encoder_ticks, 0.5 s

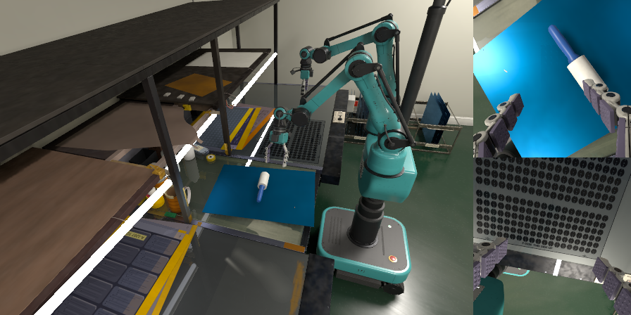R joints 19 14 113 1 90 -19, 492 -332 311, 0 1 -100, 0 -100 -1, 116. L joints -3 31 139 -22 90 76, 537 248 170, 2 38 -92, 96 -27 -9, 88. Torso joints 186. Camera 267 1329 1013, 34 -74 -58, -93 -35 -9
2262,2204,3336,2054,3071,1834,116,2013,2406,3629,1793,3071,2917,88,186

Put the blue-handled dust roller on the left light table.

2325,2213,3333,2048,3071,1772,116,1947,2582,3583,1748,3152,3225,85,186
